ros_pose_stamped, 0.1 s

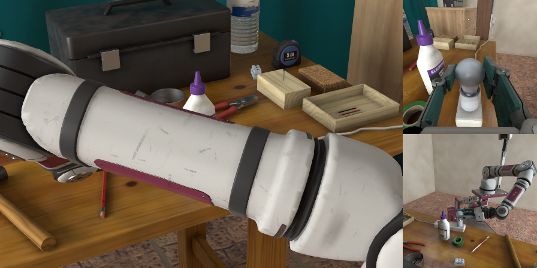R 662 -422 113, -52 -83 -19, -85 53 1, 43. Camera 342 460 634, 29 -82 -49, -94 -33 -2
pose: {position: {x: 0.6616, y: -0.4216, z: 0.1133}, orientation: {x: 0.378, y: -0.672, z: 0.307, w: 0.558}}
gripper: {position: 0.0431}

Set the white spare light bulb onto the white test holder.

pose: {position: {x: 0.6615, y: -0.4217, z: 0.1117}, orientation: {x: 0.379, y: -0.672, z: 0.307, w: 0.558}}
gripper: {position: 0.0584}
